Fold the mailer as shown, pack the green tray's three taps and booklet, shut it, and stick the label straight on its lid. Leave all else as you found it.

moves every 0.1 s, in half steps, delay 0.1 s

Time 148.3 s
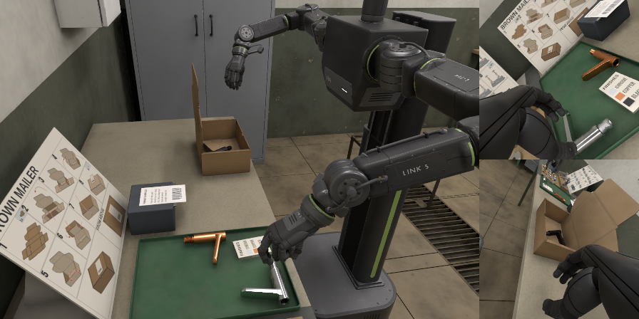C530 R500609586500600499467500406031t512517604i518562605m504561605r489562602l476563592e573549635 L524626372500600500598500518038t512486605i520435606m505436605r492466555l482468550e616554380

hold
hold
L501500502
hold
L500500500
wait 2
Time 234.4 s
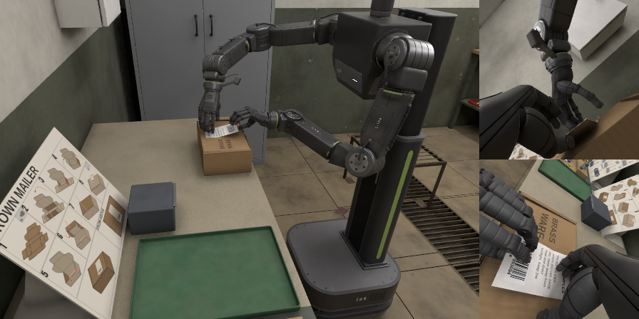C530 R480624523504598519476520405059t513503605i518575606m503574605r489576602l477578591e520564599 L498621519414550485549587508020t513479604i518446605m504446605r490447602l476445592e598628472

Lt500499500
hold
Lt500498500
Rm500508501 Lt500498500
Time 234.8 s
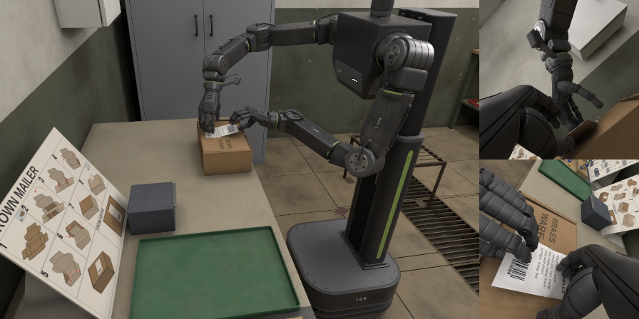C530 R480624523504598519476520405059t513503605i518576605m503574605r489576602l477578591e520564599 L498621519414550485549587508020t513479604i518446605m504446605r490446602l476444592e598628472

Lt500498500
Lt500498501
hold
Lt500499500
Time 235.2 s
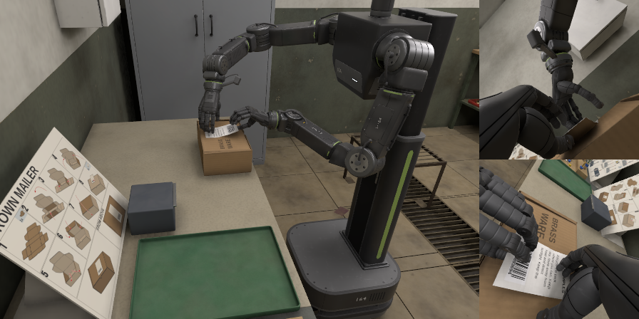C530 R480624523504598519476520405059t513503605i518576605m503575605r489576602l477578591e520564599 L498621519414550485549587508018t513477604i518446605m504446605r490446602l476444592e598628472

Rm500508500 L499500498t500499500
Ri499502500
Rm500509500
hold
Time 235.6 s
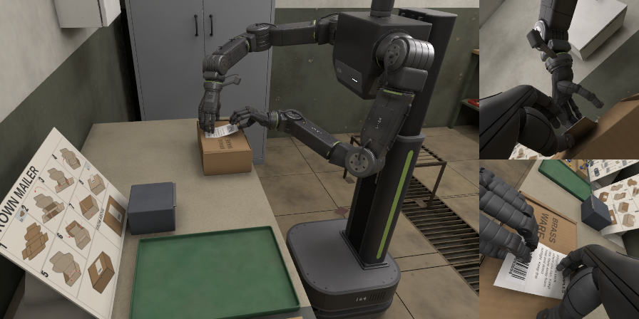C530 R481624523504598519476520405060t513503605i517576605m503576605r489576602l477578591e520564599 L498621519414550485549587508017t513476605i518446605m504446605r490446602l476444592e598628472

hold
L516500502
Ri500501500 L534498503501502497500
Rm500507501 L543494490501508493500
Ri500501499 L544488472501514487500
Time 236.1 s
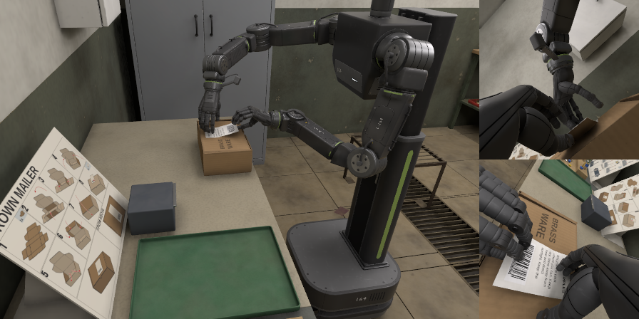C530 R481624523504598519476520405060t513503605i518576606m503576605r489576602l477578591e520564599 L502621520415551487550586508017t513476605i518446605m504446605r490446602l476444592e601629470

L534480448502520479500e528484420
R503506501 L527474431502526475500e517472394
R501494502i500499500 L516470418500530471500e503456374
R507482501 L512468409498530470500e492440359
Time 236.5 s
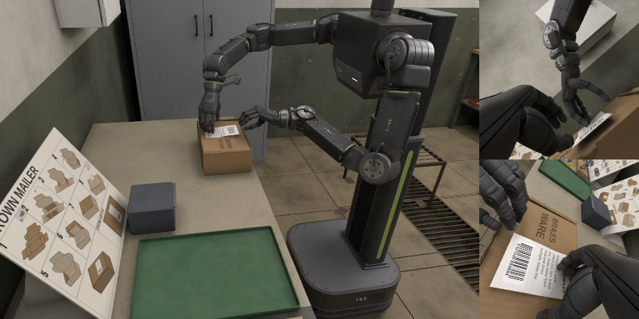C530 R481624523504598520476520405061t513503605i518577605m503577605r489576602l477578591e520563599 L507618510422562498562579501017t513476605i518446605m504446605r490446602l476444592e605625455

R531480506i500499501m500506501 L509468402495530469500
R559486511m500499500 L509468396495530469500
R560504513m500494500 L509468391493530468500
R542516510m500494499 L507468392493530468500
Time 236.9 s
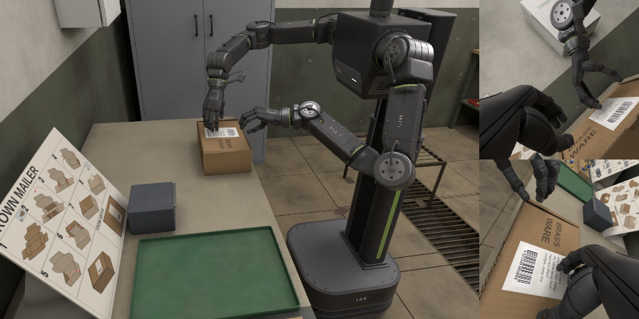C530 R486621524505598521476521405062t513503605i518576605m503581606r489576602l477578591e521562602 L508614495432573508572568489017t513476605i518446605m504446605r490446602l476444592e604615436

R518522505 L504468391493528468500
R505520502 L503470389493528468500
R503514501 L503470389494528466500
R503508503 L506470395494526467500
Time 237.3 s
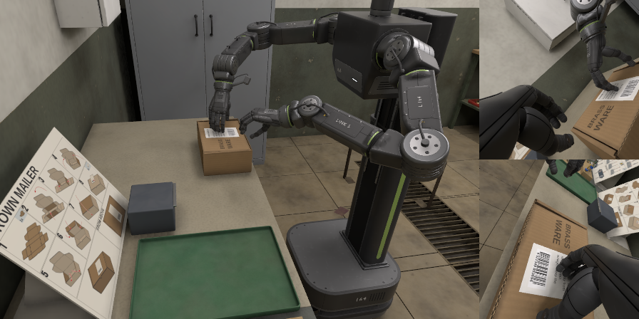C530 R489624524505598520476521405059t513503605i517575606m503575605r489576602l477578591e522563604 L510610478449585514580553472017t513476605i518446605m504446605r490445602l476444592e604590414

R502494504 L504476424497518477500
R507482506m500501501
R537480510 L501494488
R566484515e508482534
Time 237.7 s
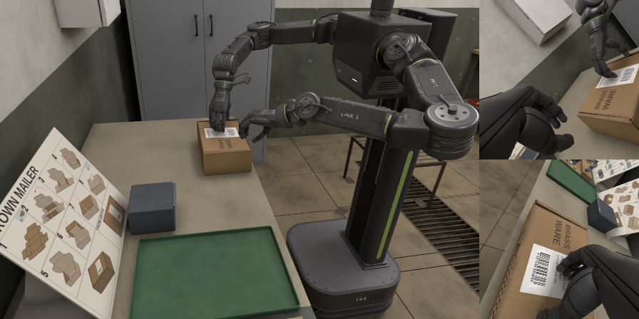C530 R490622525505598520476521405060t513503605i517575606m503576606r489576602l477578591e522562605 L510606465461591517583542463017t513476605i518446605m504446605r490445602l476444592e608571406

R566504515m500499500
R544518511
R519524505
R505522502
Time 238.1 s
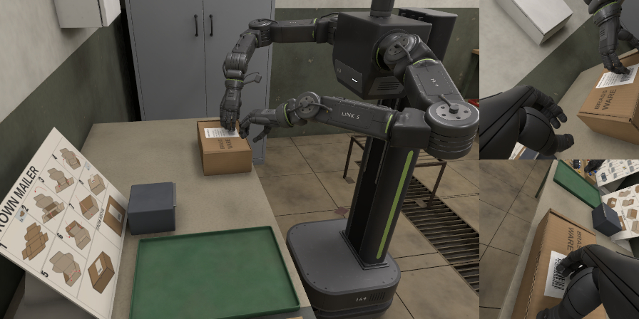C530 R499624526505598521476521405059t513503605i517575606m503575606r489576602l477578591e523562609 L511606465461591517583542463017t513476605i518446605m504446605r490445602l476444592e608571406

hold
hold
R502510504m500502500
hold
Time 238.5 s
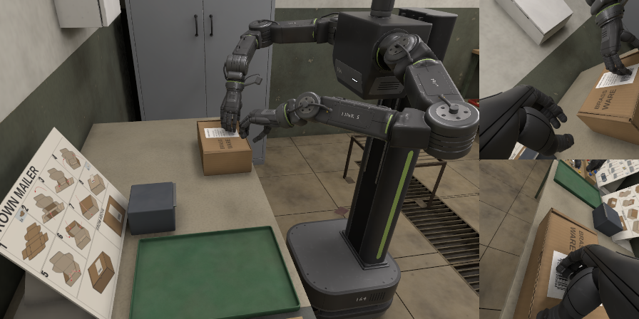C530 R499624526504598519476520405058t513503605i517574606m503574605r489576602l477578591e523562609 L511606465461591517583542463017t513476605i518446605m504446605r490445602l476444592e608571406

Ri500502500m500503500
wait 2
Ri501503500m501503501
hold
L500500504
Rm500504501
Ri501504499
hold
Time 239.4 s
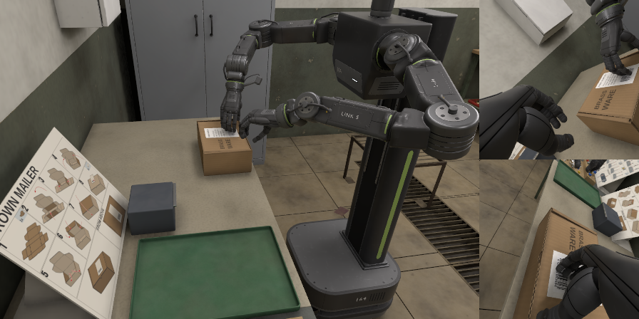C530 R499624526504598519476520405059t513503605i518574606m504575605r489576602l477578591e523562610 L510606466461591517583542463017t513476605i518446605m504446605r490445602l476444592e607571406

hold
R500480511502500499500t500494500i500509500m500511501r500505500l500504498
R498452525499504498500t500491500i500513499m500516500r500508500l500507497
R491438559494510501500i499509499m500517499r500508500
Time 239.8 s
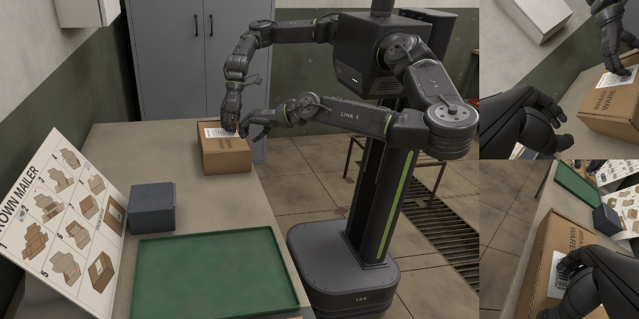C530 R499623527504598520476520405069t513500605i518582605m503580606r489579602l477579590e524561611 L510606466461591517583542463017t513476605i518446605m504446605r490445602l476444592e607571406

R486440596491514504500i499501500m500503499
R483452624487518506500i499497501m500496500e561480613
R479458636485520506500i500497501e572482613
R476462639485522505500
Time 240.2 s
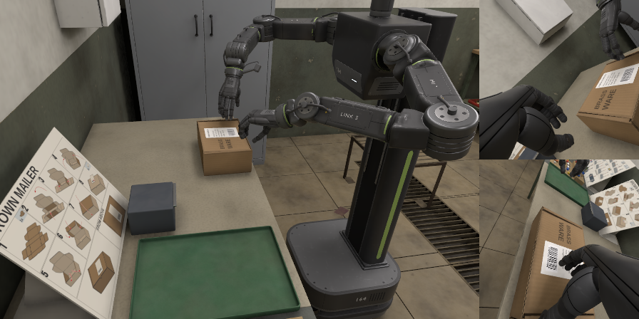C530 R496614542504599514468514406079t513494605i517586605m503587605r489585602l477584588e532557628 L510606466461591517583542463017t513476605i518446605m504446605r490445602l476444592e608571406

R477464637485522505500
R477464637485522506500m500499500
R479466630485520506500 L503498501
R487476593489514505500
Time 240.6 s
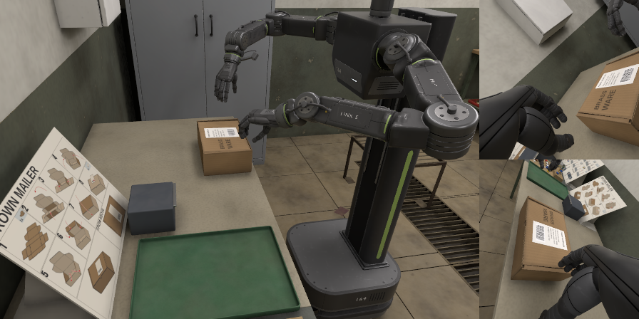C530 R492608564501600504456504410078t513494605i518585605m503585605r489585602l477585588e547556644 L510606466461591517583542463017t513476605i518446605m504446605r490445602l476444592e607571406

R493486549495508502500
hold
hold
hold
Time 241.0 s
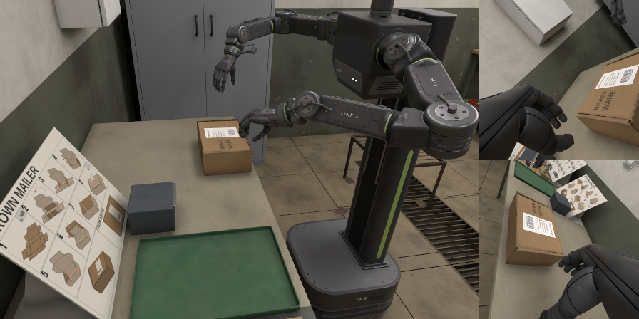C530 R490605573500600500451500413078t513494605i518585605m503585605r489585602l477585588e551556647 L510606466461591517583542463017t513476605i518446605m504446605r490445602l476444592e607571406

hold
Lt500505500i500494500m500494500r500495500l501495500
Lt500511500i500489500m500489500r500490500l500489500
Lt500515500i500484500m500485500r500484500l500485500
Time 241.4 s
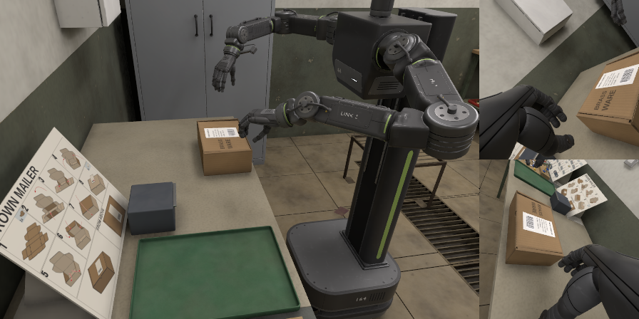C530 R490605573500600500451500413078t513494605i518585605m503585605r489585602l477585588e551556647 L510606466461591517583542463022t513478605i518443605m504443605r490443602l477441592e607571406

Lt500517500i500483500m500484500r500486501l501486500
Lt500518500i500483500m500483500r500484500l501487498
Lr500488500
Lr500492499l500494498
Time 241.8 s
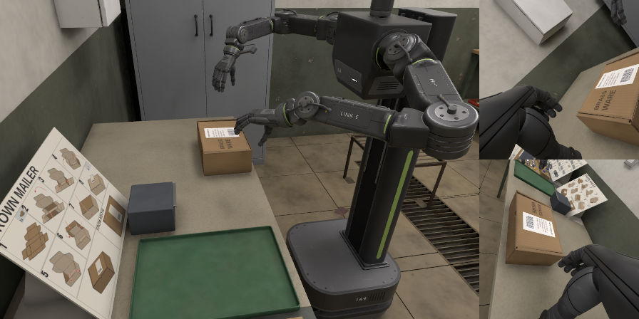C530 R490605573500600500451500413078t513494605i518585605m503585605r489585602l477585588e551556647 L510606466461591517583542463068t513501605i518420605m504421606r490421603l477421590e607571406

hold
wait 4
L504500498
hold
hold
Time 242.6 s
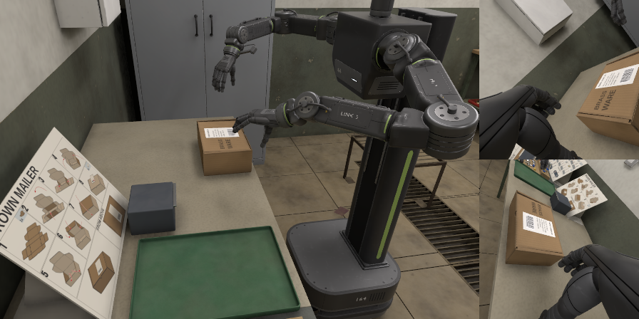C530 R490605573500600500451500413078t513494605i518585605m503585605r489585602l477585588e551556647 L511606466461591517583542463072t513503605i518419605m504419606r490418602l477419590e608571406

L503498501
hold
hold
hold
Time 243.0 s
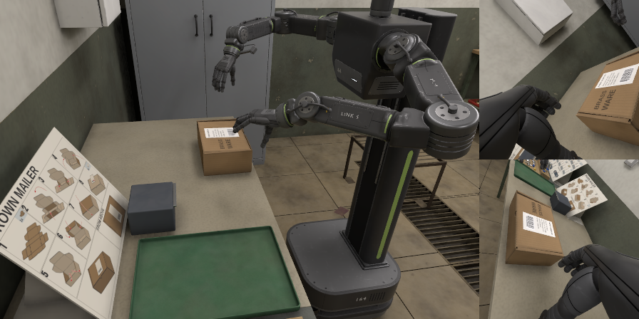C530 R490605573500600500451500413078t513494605i518585605m503585605r489585602l477585588e551556647 L511606466461591517583542463072t513503605i518419605m504419606r490418602l477419590e608571406

hold
hold
hold
hold
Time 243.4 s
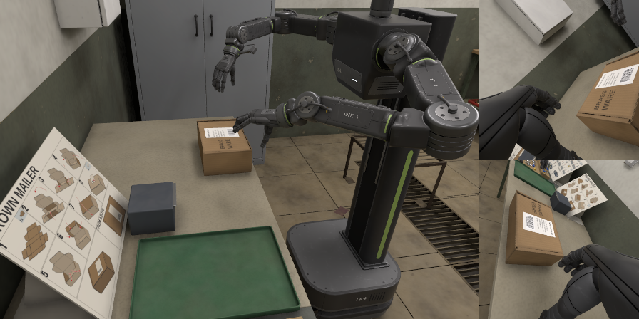C530 R490605573500600500451500413078t513494605i518585605m503585605r489585602l477585588e551556647 L511606466461591517583542463072t513503605i518419605m504419606r490418602l477419590e608571406

done
